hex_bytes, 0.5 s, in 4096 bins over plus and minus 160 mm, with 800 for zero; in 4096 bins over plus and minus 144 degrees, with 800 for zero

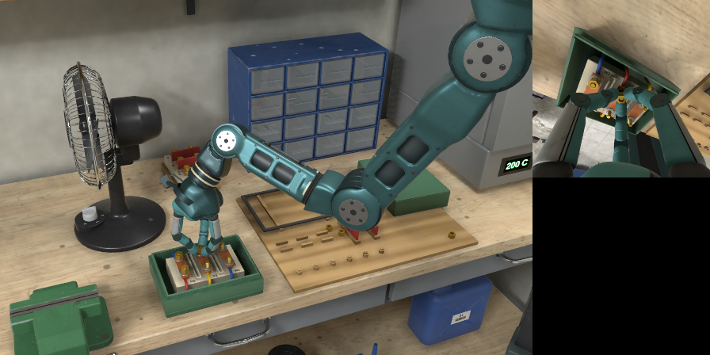R -120 757 948, 0 100 0, 93 0 36, 9, tips 0 -13 152, 11 6 152, -12 7 152. Base. Camera 833, 1 53 85, 100 -2 0

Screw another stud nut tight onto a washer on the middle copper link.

8057FF7F77FC8005FAE948007C681384A82E8197D382C81B800800800
